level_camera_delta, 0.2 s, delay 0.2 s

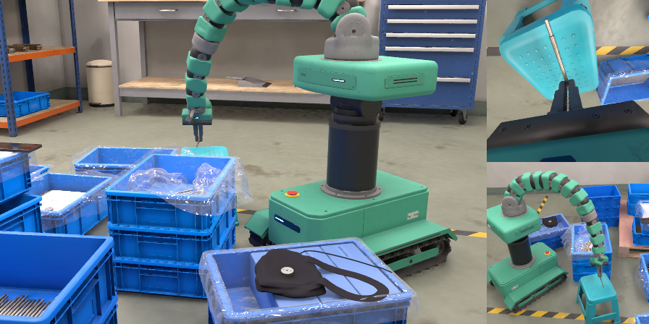R -173 484 2030, 1 94 35, -100 1 2, 5. Camera 812, 0 28 96, 100 0 0

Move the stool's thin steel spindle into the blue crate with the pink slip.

R494451475499464500495
